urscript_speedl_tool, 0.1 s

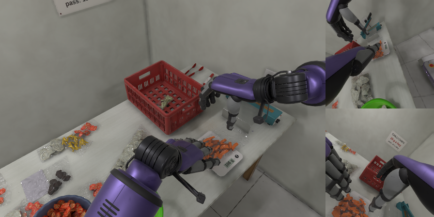R 181 673 647, -23 95 19, -65 -30 70, 109, tips 16 -17 216, 36 118 219, 7 118 219, -22 114 212, -48 117 191. L 46 778 375, -8 99 -9, -56 -12 -82, 52, tips 97 -182 130, 47 -251 169, 8 -268 179, -31 -254 171, -69 -211 154. Camera 937, -3 71 71, 100 4 0

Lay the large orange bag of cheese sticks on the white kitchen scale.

speedl(in_tool([0.000, 0.000, 0.000, 0.00, 0.00, 0.00]), a=5) # right
rq_move(90) # right
set_thumb([0.000, 0.000, 0.000]) # right
set_index([0.000, 0.000, 0.000]) # right
set_middle([0.000, 0.000, 0.000]) # right
set_ring([0.000, 0.000, 0.000]) # right
set_little([0.000, 0.000, 0.000]) # right
speedl(in_tool([-0.005, 0.073, -0.064, 0.00, 0.00, 0.00]), a=5) # left
rq_move(177) # left
set_thumb([0.000, 0.000, 0.000]) # left
set_index([0.000, 0.000, 0.000]) # left
set_middle([0.000, 0.000, 0.000]) # left
set_ring([0.000, 0.000, 0.000]) # left
set_little([0.000, 0.000, 0.000]) # left
